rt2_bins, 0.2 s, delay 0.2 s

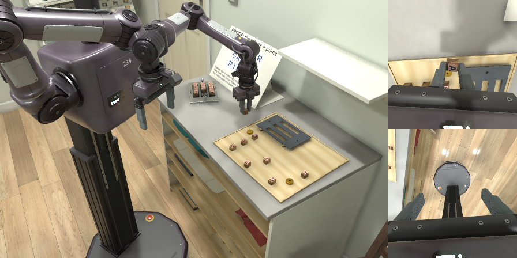R 305 -29 427, 0 0 -100, 0 -100 0, 110. L 285 548 95, 1 1 -100, 49 87 1, 23. Base. Camera 887 -611 1004, -48 62 -62, 81 59 -4

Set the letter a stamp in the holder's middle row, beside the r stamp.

0 128 128 128 128 128 128 0 83 145 127 128 128 114 220 128 128 128
